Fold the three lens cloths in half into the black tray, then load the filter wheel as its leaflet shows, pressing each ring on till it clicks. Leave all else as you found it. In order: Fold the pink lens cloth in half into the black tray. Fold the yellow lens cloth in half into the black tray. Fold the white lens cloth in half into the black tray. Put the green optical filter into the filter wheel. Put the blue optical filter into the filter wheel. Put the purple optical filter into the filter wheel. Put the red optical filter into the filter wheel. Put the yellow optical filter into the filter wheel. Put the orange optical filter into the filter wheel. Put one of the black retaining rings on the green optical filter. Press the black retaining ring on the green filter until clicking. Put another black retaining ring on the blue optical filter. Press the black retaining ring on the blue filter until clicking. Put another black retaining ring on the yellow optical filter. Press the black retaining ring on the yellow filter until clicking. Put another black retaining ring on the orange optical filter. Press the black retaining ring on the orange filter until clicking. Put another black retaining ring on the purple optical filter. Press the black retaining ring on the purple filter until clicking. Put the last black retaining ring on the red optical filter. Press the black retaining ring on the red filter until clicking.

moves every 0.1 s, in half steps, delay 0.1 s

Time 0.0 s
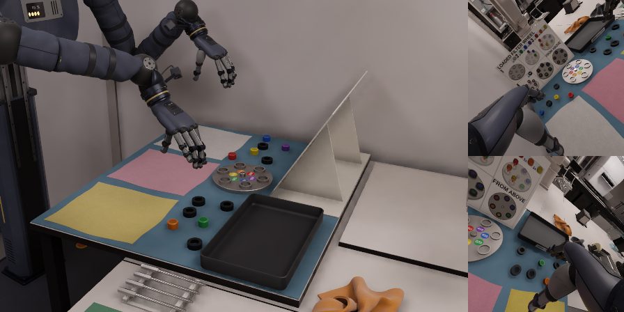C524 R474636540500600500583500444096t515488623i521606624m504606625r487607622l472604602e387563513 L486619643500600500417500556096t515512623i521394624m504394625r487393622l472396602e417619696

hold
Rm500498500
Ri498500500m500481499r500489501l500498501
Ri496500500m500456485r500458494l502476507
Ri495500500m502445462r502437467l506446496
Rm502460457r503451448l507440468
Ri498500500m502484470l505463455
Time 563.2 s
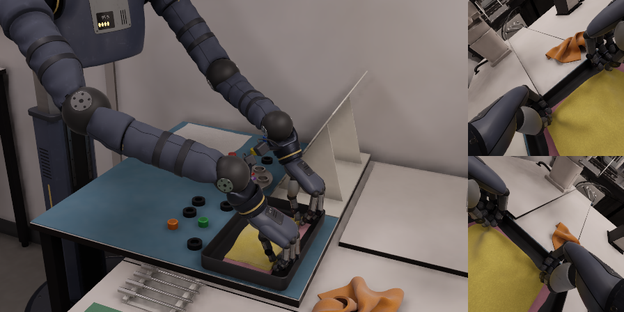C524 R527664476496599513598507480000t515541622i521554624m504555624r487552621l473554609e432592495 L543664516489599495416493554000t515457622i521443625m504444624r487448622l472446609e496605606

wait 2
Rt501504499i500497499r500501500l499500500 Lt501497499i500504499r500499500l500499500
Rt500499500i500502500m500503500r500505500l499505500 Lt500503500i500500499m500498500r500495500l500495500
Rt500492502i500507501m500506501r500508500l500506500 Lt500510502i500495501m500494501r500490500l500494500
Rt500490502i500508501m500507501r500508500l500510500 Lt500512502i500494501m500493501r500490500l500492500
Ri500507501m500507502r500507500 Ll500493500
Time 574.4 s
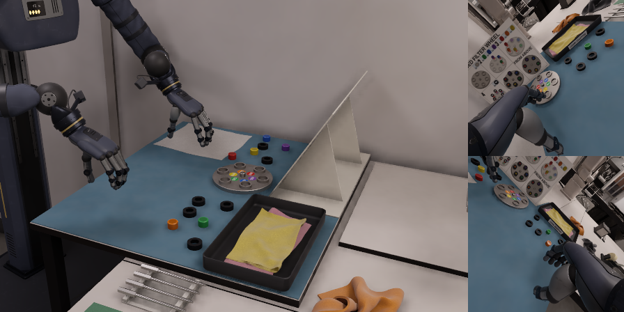C524 R428647528500600500599500483055t515512625i521581625m504582626r487583621l473584609e326594515 L471648596500600500412500547096t515510624i521397625m504396626r487396622l472397603e437614687

L500500503
L500500500
hold
hold
Le474520490
Le443536480
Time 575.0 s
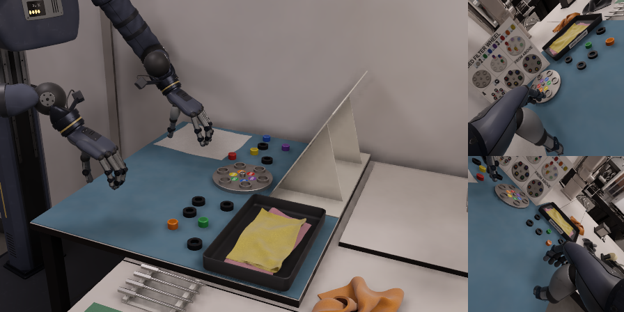C524 R428647528500600500599500483055t515512625i521581625m504582626r487583621l473584609e325594515 L471648597500600500412500547096t515510624i521397625m504396626r487396622l472397603e435615687

R500500500 Le429540472
Le428536466
Le427534462
Le426528457
Le426522451
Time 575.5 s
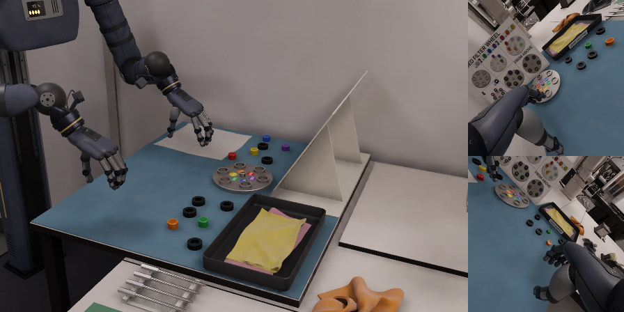C524 R428647528500600500599500483055t515512625i521581625m504582626r487583621l473584609e325595515 L471648597500600500412500547096t515510624i521397625m504396626r487396622l472397603e416624678

Le444514461
hold
hold
L502500501
hold
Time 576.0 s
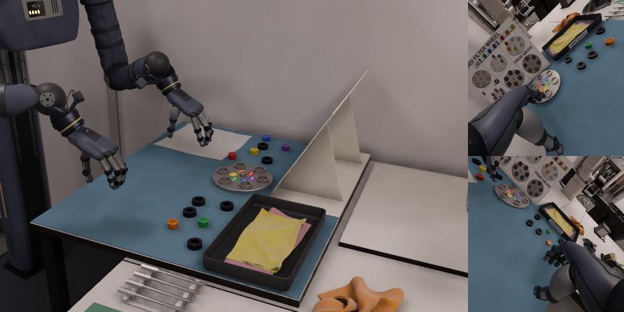C524 R428647528500600500599500483055t515512625i521581625m504582626r487583621l473584609e325595515 L471648597500600500412500547096t515510624i521397625m504396626r487396622l472397603e409626673

hold
L499500504
L498500511e507498517
L498502517e512496526
L500502521e513496530
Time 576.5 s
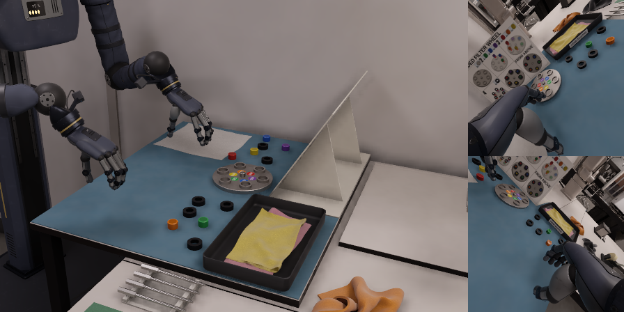C524 R428647528500600500599500483055t515512625i521581625m504582626r487583621l473584609e325594515 L471648599500600500412500547096t515510624i521397625m504396626r487396622l472397603e410626676

L499502526e506498532
L498504530
L495508536
L497510540
L497514546
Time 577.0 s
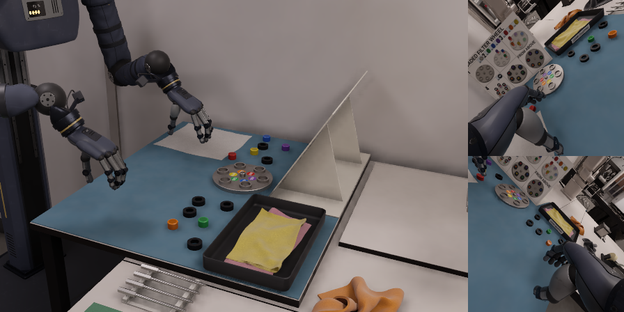C524 R428647528500600500599500483055t515512625i521581625m504582626r487583621l473584609e325595515 L470650607500600500412500547096t515510624i521397625m504396626r487396622l472397603e409625685

L497516546
L497518546
L497518543
L496522541
L498524538
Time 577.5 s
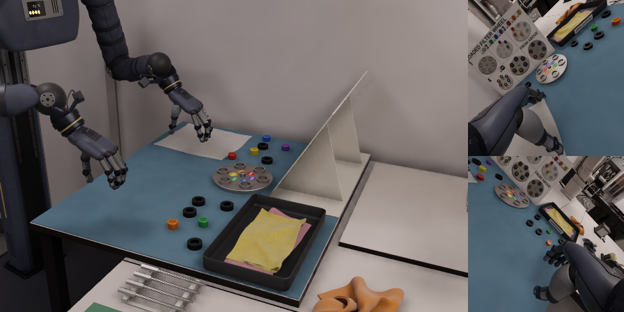C524 R428647528500600500599500483055t515512625i521581625m504582626r487583621l473584609e325595515 L469656620500600500412500547096t515510624i521397625m504396626r487396622l472397603e405623697

L498524533
L498524527
L497522521
L500518518
L500514516
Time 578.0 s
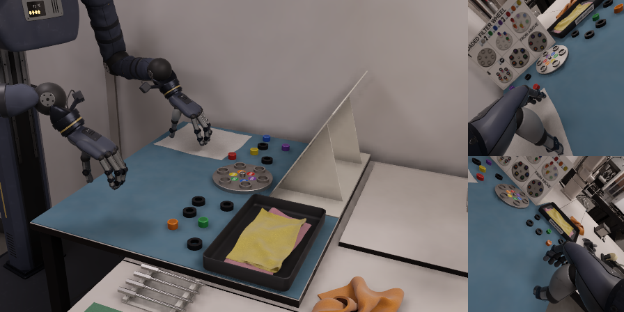C524 R428647528500600500599500483055t515512625i521581625m504582626r487583621l473584609e325595515 L469661626500600500412500547096t515510624i521397625m504396626r487396622l472397603e402622704

L499512513
L499508507
hold
hold
hold
Le489504488
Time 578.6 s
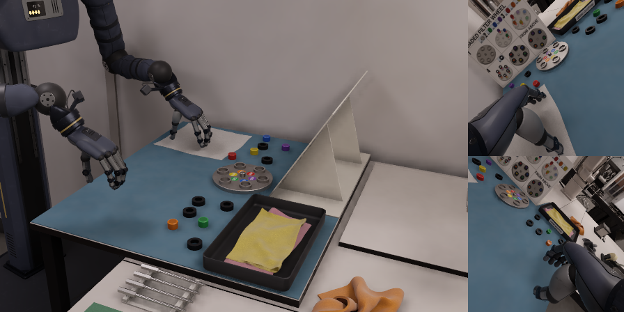C524 R428647528500600500599500483055t515512625i521581625m504582626r487583621l473584609e325595515 L469662628500600500412500547096t515510624i521397625m504396626r487396622l472397603e401621705

Le470512471
Le456518456
Le454516452
Le459512453
hold
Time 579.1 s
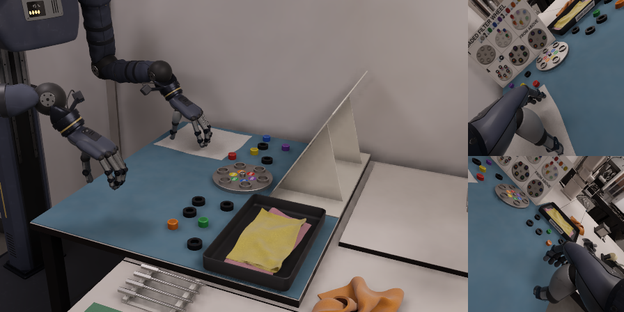C524 R428647528500600500599500483055t515512625i521581625m504582626r487583621l473584609e325594515 L469662628500600500412500547096t515510624i521397625m504396626r487396622l472397603e391625695

hold
hold
hold
hold
L500508497
L500516497500500503500e508498507
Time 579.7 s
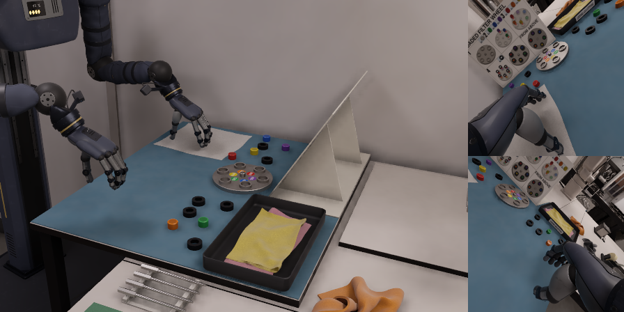C524 R428647528500600500599500483055t515512625i521581625m504582626r487583621l473584609e325595515 L469663628500600500412500547096t515510624i521397625m504396626r487396622l472397603e390625694

L498518499e514496515
L500516500e512496516
L500514500e505498510
L500510500e500500503
Le499500502
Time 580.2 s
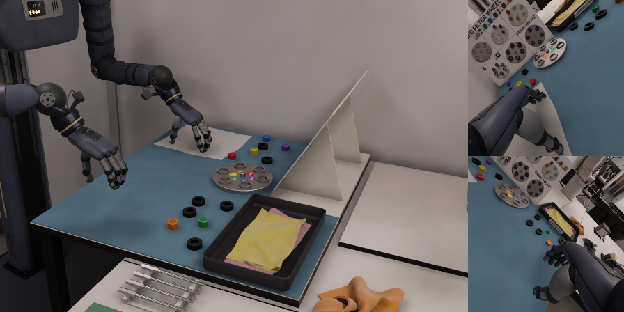C524 R428647528500600500599500483055t515512625i521581625m504582626r487583621l473584609e325594515 L469667627499600500412499547096t515510624i521397625m504396626r487396622l472397603e392624697

hold
hold
hold
L500502500
L500504500
L500504500
